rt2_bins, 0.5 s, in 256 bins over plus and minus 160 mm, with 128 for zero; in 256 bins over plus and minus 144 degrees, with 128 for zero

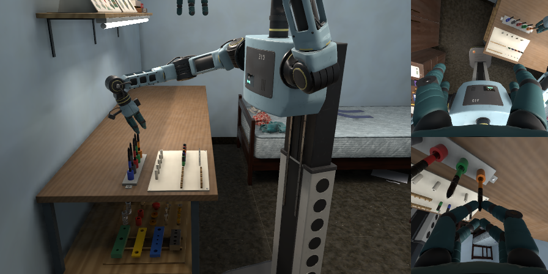R 461 -417 142, -40 -8 -91, 22 -97 -1, 3, tips 18 -8 132, 19 10 131, -19 7 130, -19 -6 131. L 348 17 620, 0 0 -100, 0 -100 0, 112, tips 19 66 131, 19 -66 131, -19 -66 131, -19 66 131. Base. Camera 634 983 614, -30 -89 -35, -95 32 0

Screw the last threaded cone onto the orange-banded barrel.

0 134 136 128 128 128 74 255 128 128 128 128 128 128 128 127 128 128 128 128 128 128 128 128 128 128 0 128 128 128 128 128 128 128 128 128 128 128 128 128 128 128
